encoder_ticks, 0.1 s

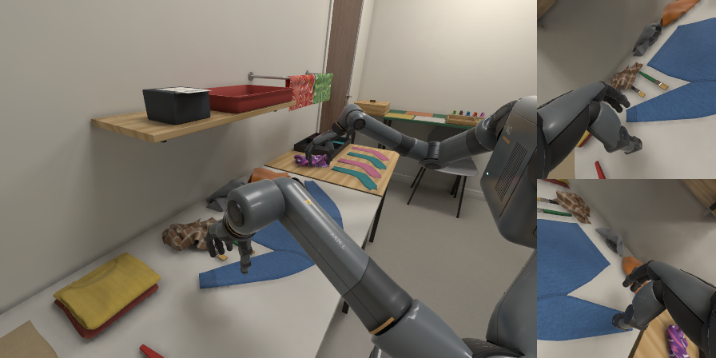R joints 26 43 -16 107 44 -79 14, 621 -252 950, -1 -1 -100, 95 32 -1, 58, tips 17 12 124, 27 85 125, 6 87 125, -16 87 121. L joints 14 47 -3 106 52 -75 0, 591 355 916, -1 0 -100, -94 33 1, 63, tips 17 -7 124, 27 -86 125, 6 -88 125, -16 -88 121. Torso joints 644. Base. Camera 311 672 1317, 47 -77 -43, -85 -53 2
2346,2540,1871,3269,2550,1148,2206,58,17,12,124,27,85,125,6,87,125,-16,87,121,2210,2586,2013,3249,2643,1194,2045,63,17,-7,124,27,-86,125,6,-88,125,-16,-88,121,644,0,0,2048

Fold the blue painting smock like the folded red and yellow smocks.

2341,2559,1892,3196,2622,1199,2080,64,17,7,124,27,87,125,6,88,125,-17,87,121,2265,2573,1979,3163,2677,1224,1961,65,17,-6,124,27,-87,125,6,-87,125,-17,-88,121,644,0,0,2048
